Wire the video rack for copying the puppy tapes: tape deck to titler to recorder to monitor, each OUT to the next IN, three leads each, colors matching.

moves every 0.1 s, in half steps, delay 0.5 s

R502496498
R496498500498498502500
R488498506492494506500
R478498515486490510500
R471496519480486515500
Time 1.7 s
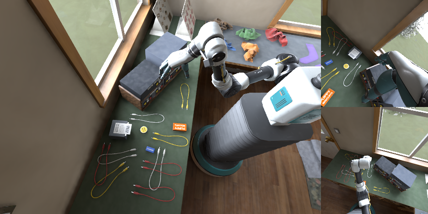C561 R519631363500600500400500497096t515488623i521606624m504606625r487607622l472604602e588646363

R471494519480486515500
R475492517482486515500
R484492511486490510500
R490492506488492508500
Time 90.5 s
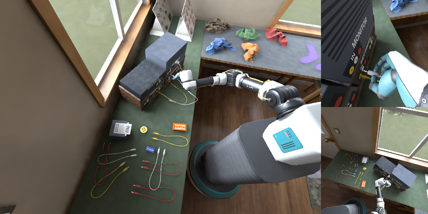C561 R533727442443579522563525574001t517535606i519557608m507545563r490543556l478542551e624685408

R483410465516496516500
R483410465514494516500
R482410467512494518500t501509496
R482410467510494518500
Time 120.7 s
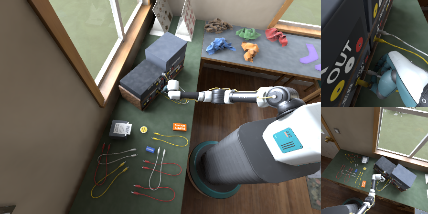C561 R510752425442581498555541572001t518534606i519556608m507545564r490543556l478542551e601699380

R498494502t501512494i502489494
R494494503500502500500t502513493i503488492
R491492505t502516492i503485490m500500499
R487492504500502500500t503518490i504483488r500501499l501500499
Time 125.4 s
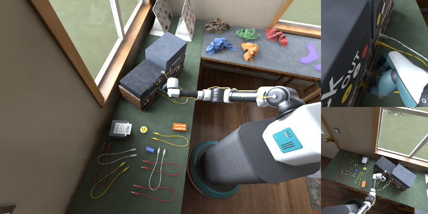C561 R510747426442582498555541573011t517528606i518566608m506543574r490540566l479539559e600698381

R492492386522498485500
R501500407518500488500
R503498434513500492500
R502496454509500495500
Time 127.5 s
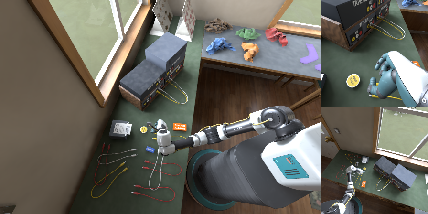C561 R492737334452587512543512589011t517528606i518566608m506543574r490540566l479539559e584709319

B519527530
B511516518
B504506507
hold
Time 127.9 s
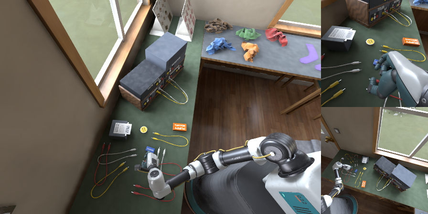C561 R479737282451587504528512595011t517528606i518566608m506543574r490540566l479539559e572709281

hold
hold
hold
hold
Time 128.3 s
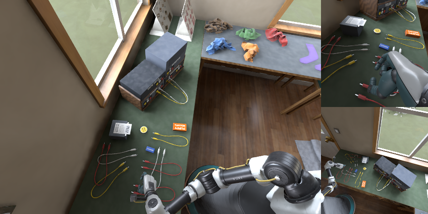C561 R477737257450587500521511597011t517528606i518566608m506543574r490540566l479539559e569709260

hold
hold
hold
R509498477504498500500
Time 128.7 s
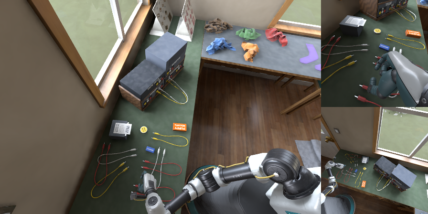C561 R477737259451587500521512597011t517528606i518566608m506543574r490540566l479539559e569709260

R514500450510496499500
R523508420516492501500
R524518412519490500500
R522540431
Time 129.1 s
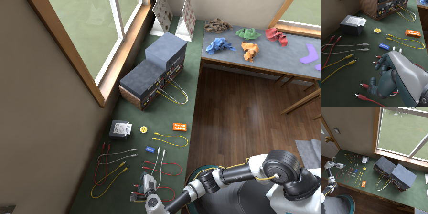C561 R477737258451587500521512597011t517528606i518566608m506543574r490540566l479539559e569709259

R510552464506496501500
R505554492
R504542500
R503520502500500500500
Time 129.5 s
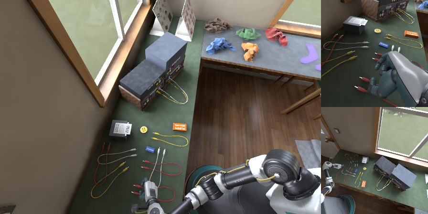C561 R479738248451587505517505598011t517528606i518566608m506543574r490540566l479539559e571709252

R503504499
hold
hold
hold
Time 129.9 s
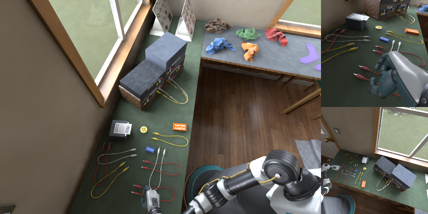C561 R481749241450586507515500599011t517528606i518566608m506543574r490540566l479539559e574709245

R471512505500496500500
R443530509500492500500
R437546510500490500500
R459550505500490500500
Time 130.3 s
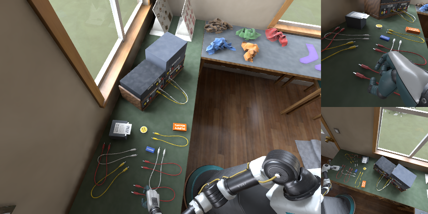C561 R481750241450587507515500599011t517528606i518566608m506543574r490540566l479539559e574709245

R482544503
R496532500
R503522499
R506516499
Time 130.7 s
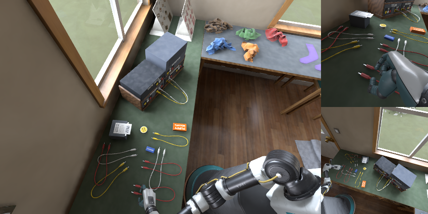C561 R474754242450587506512500599011t517528606i518566608m506543574r490540566l479539559e570707244

R503512499
R504512500
hold
hold
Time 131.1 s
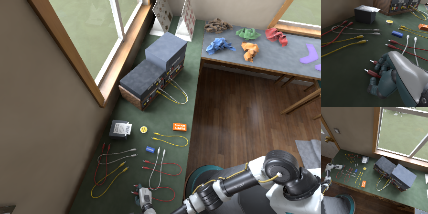C561 R470763243450587504508500600011t517528606i518566608m506543574r490540566l479539559e564702243

Rt500505500i500495500
hold
hold
Ri501495500
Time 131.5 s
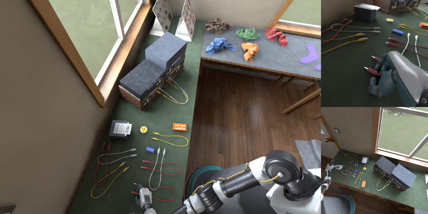C561 R470764243450587504508500600011t517528606i518565608m506543574r490540566l479539559e564701242

R503500499
Rt499502500i500495500
Rt499503500i499500500
Rt500502499i500497499
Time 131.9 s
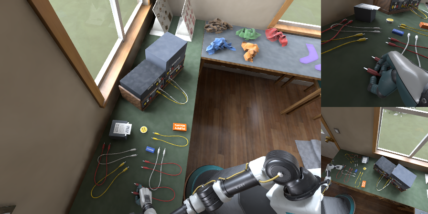C561 R470764243450587504508500600005t518532606i518562608m506543574r490540566l479539559e564702242

Rt500505497i501494497m500500497r500501498l500501498
Rt501508496i502490495r500500497l501500497
R503500499m500500497l501501497
Rt501508497m500500497r500500497l501501497
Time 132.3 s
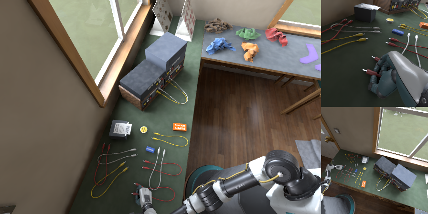C561 R470764243450587504508500600002t518534606i518558608m506543574r490540566l479539559e564701242

Rm500500497r500500497
Rm500500497l500500498
Rm500500497r499500497l500500498
hold
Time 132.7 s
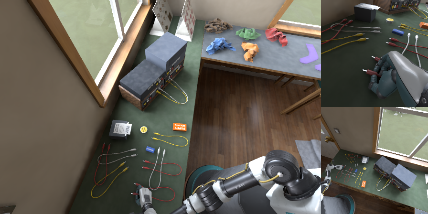C561 R470765243450587504508500600000t518535605i519556607m506543571r491540563l479539557e564701242

R502488501499500502500m500500497r500501497l500501498
R499470502500500504500
R494444506501502510500t500507497i501493497m500501498
R492420509500502514500t500504498i501495498m500501498r499501499l500501499
R491404511500500519500t500503499i500496499m500501499
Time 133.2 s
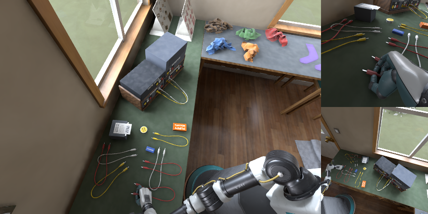C561 R470765243450587504508500600000t518535605i519557607m506543567r490540559l479540553e564701242

R491400511499498521500i501496498r499502499
R488400511497498520500t501504498i501495497
R488400511497498520500t501504498i501495497
R488400511498496518500t501503499i501496498
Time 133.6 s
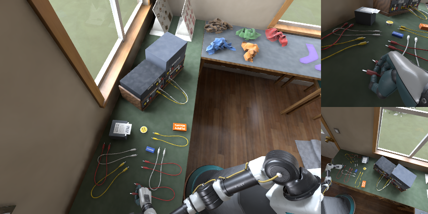C561 R469758243447585505509500600000t518535606i519557607m506544564r491541557l479541552e565703243

R489402510498494518500
R488400511498494518500
R488400511497496517500
R488402511497496517500
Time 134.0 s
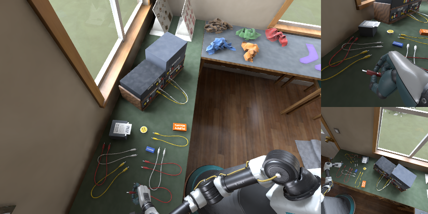C561 R466740246437577503508503600001t518535606i519557608m506545563r490543556l478542551e568707248

R488402511497494517500
R488400511497494517500
R489400510495494516500
R489400510495494516500
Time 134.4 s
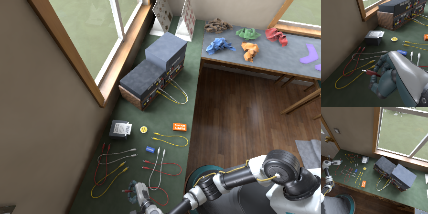C561 R463721248428570499504505600001t518534606i519557608m506545563r490543556l478542551e568708252

R489402510493494515500
R491400511492494514500
R492400509490492513500
R493400507490490513500
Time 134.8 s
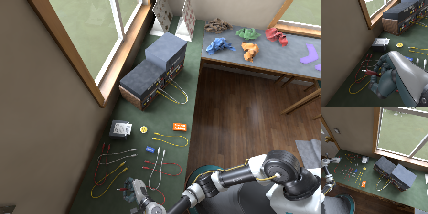C561 R460703250421562495500508600001t518534606i519557608m506545563r490543556l478542551e565706255

R495400504489490510500
R499398502489488510500
R501398498488488509500
R502400497488486511500
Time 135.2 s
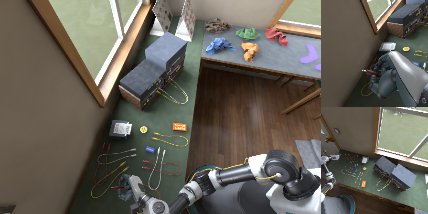C561 R458684251416554489495512599001t518534606i519557608m506545563r490543556l478542551e560702257

R503400495486486510500
R507400493488486509500
R510398492488484509500
R512400489489484510500
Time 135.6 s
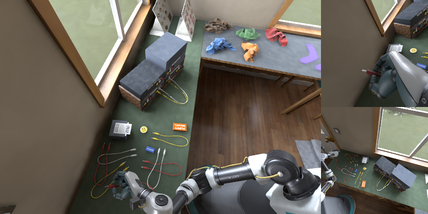C561 R456665252414547479486519597001t518534606i519557608m506545563r490543556l478542551e553697258

R513400487489484510500
R515402483489486510500
R517402480490488513500
R518404478490490513500
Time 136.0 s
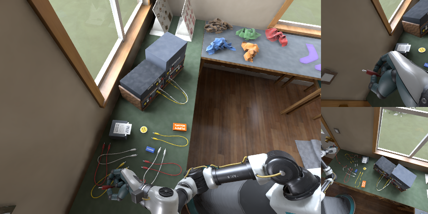C561 R456647251414539467476526594001t518534606i519557608m506545563r490543556l478542551e547689258

R517404480490490513500
R518410483491492511500
R515420483492496509500
R513436487496498507500
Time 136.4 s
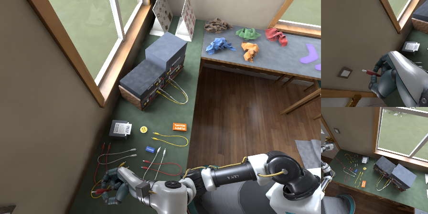C561 R458628248416531456465531589001t518534606i519557608m506545563r490543556l478542551e541679256

R511452490497500505500
R509470494498500503500
hold
hold
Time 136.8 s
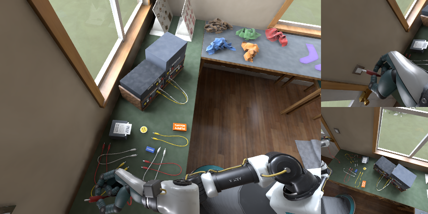C561 R461611244416522450458533584001t518534606i519557608m506545563r490543556l478542551e537669250

hold
hold
hold
R506496499
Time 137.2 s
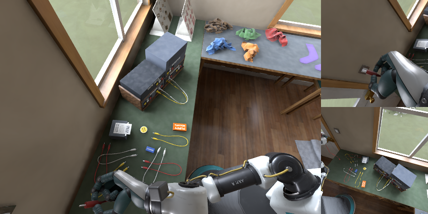C561 R462603242416518449457534583001t518534606i519557608m506545563r490543556l478542551e536663245

hold
hold
hold
hold
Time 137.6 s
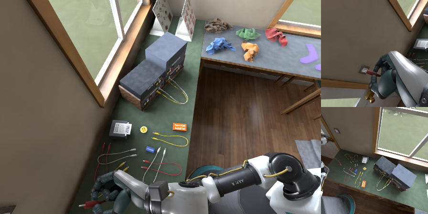C561 R462603242416518449457534583001t518534606i519557608m506545563r490543556l478542551e536662245

hold
hold
hold
hold
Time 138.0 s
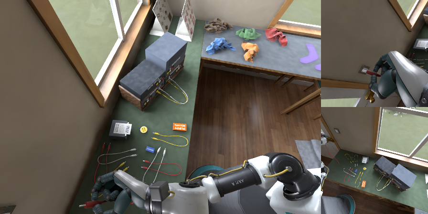C561 R462603242416518449457534583001t518534606i519557608m506545563r490543556l478542551e536662244

hold
hold
hold
hold
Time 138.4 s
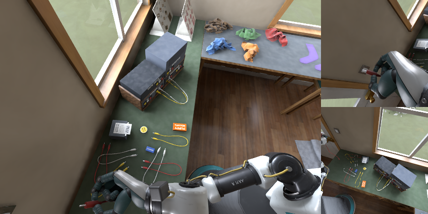C561 R462603242416518449457534583001t518534606i519557608m506545563r490543556l478542551e536663244

hold
hold
hold
hold
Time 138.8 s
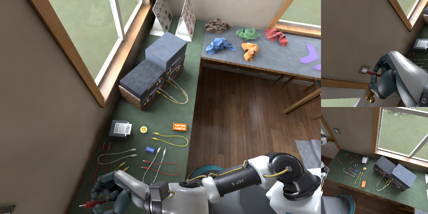C561 R462603242416518449457534583001t518534606i519557608m506545563r490543556l478542551e536663244

hold
hold
hold
hold
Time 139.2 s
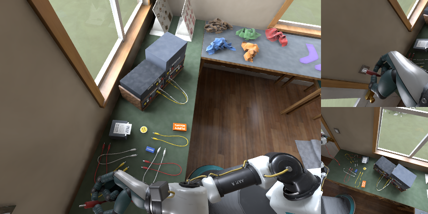C561 R462603242416518449457534583001t518534606i519557608m506545563r490543556l478542551e536662244

hold
hold
hold
hold
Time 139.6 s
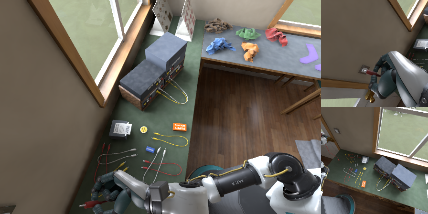C561 R462603242416518449457534583001t518534606i519557608m506545563r490543556l478542551e536662244

hold
hold
B500499499
B497496495
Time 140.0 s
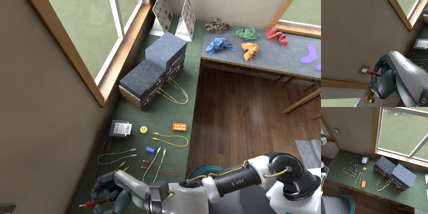C561 R462603242416518449457534583001t518534606i519557608m506545563r490543556l478542551e536662244

B493490487
B488484479
B484478471
B479473464
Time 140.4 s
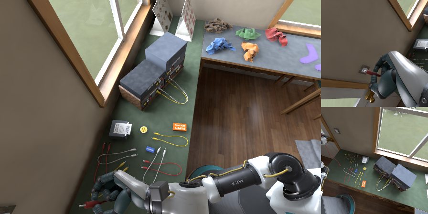C561 R462603242416518449457534583001t518534606i519557608m506545563r490543556l478542551e536662244

B476469458
B473466455
B472464452
B471463450
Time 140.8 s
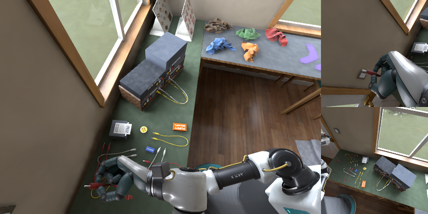C561 R463603255414518453460534585001t518534606i519557608m506545563r490543556l478542551e536663253

B471464450
B472465452
B474466455
B477470460
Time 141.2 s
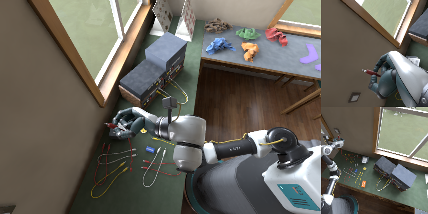C561 R468603294409518463471534589001t518534606i519557608m506545563r490543556l478542551e540663280

B480474465
B484479472
B489485480
B493491488
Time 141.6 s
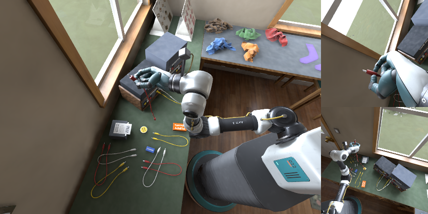C561 R480603337404518476484534593001t518534606i519557608m506545563r490543556l478542551e549662313

hold
hold
hold
hold
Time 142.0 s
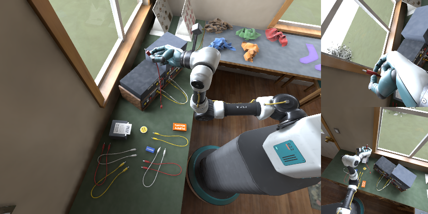C561 R491603364403518486492534594001t518534606i519557608m506545563r490543556l478542551e558662335

hold
hold
hold
hold
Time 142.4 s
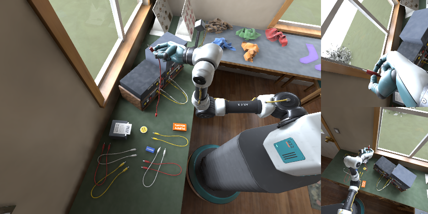C561 R492602367403518487494534594001t518534606i519557608m506545563r490543556l478542551e561662340

hold
hold
R504496499t501504498i500496498
hold
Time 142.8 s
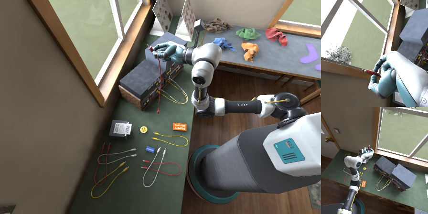C561 R492603368402518487494534594001t518534606i519557608m506545563r490543556l478542551e561663341

hold
hold
hold
hold
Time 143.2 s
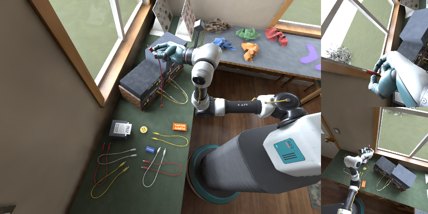C561 R492603367403518487494534594001t518534606i519557608m506545563r490543556l478542551e561662340

hold
hold
hold
hold
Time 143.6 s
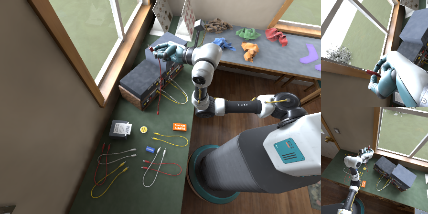C561 R492603368402518487494534594001t518534606i518557608m506545563r490543556l478542551e561663341

hold
hold
hold
hold
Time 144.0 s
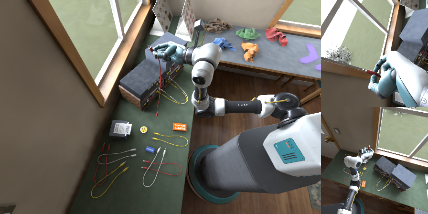C561 R492603368403518487494534594001t518534606i518557608m506545563r490543556l478542551e561663340

hold
hold
hold
hold
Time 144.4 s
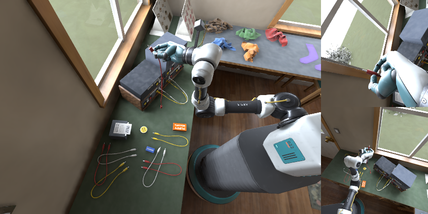C561 R492603368403518487494534594001t518534606i518557608m506545563r490543556l478542551e561663340

hold
hold
hold
R490514486502506498500
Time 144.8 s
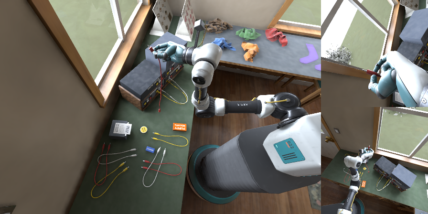C561 R492603368403518487494534594001t518534606i518557608m506545563r490543556l478542551e561663340

R477536475505510497500
R463570462511512493500
R463590464515512494500
R478606485519514495500
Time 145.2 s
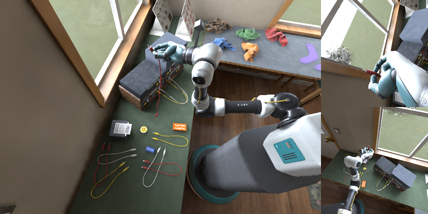C561 R492603368403518487494534594001t518534606i518557608m506545563r490543556l478542551e561663340

R502604514519516497500
R532594545520520499500
R553578564522522501500
R566564574522522501500
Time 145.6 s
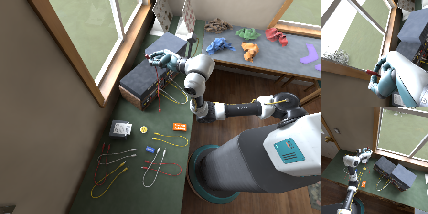C561 R487612364403521494500530595001t518534606i518557608m506545563r490543556l478542551e562667335

R568558576520522499500
R570556579517522496500
R568558578515524494500
R568558578513526492500
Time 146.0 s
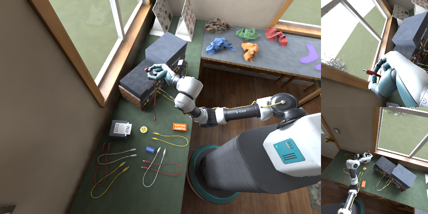C561 R488632368403523508512517598001t518534606i518557608m506545563r490543556l478542551e570684335

R568560578512528488500
R566560576510528487500
R564562576508530485500
R562566574506530485500
